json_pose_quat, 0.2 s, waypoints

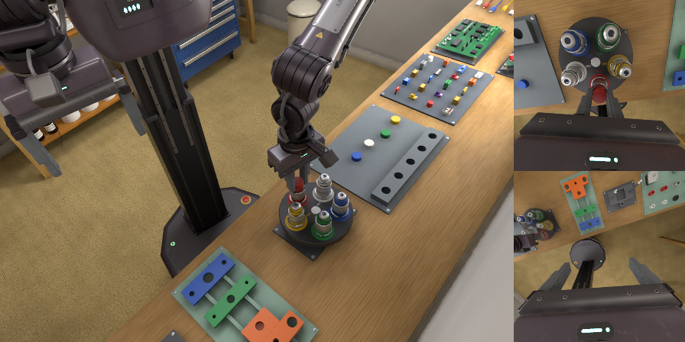R 392 -206 1258, 0 0 -100, 0 -100 0, 110. L 423 107 962, 1 0 -100, -1 -100 0, 25. Base. Camera 813 -184 1581, -58 29 -76, 55 83 -10
{"right": {"position": [0.392, -0.206, 1.258], "rotation": [0.001, -1.000, 0.000, 0.000], "gripper": 0.110}, "left": {"position": [0.423, 0.107, 0.962], "rotation": [0.000, -1.000, 0.004, -0.004], "gripper": 0.025}, "base": [0.000, 0.000, 0.000]}

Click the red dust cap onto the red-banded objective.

{"right": {"position": [0.394, -0.206, 1.258], "rotation": [0.000, -1.000, 0.000, 0.001]}, "left": {"position": [0.423, 0.107, 0.958], "rotation": [0.001, -1.000, 0.004, -0.002], "gripper": 0.000}}
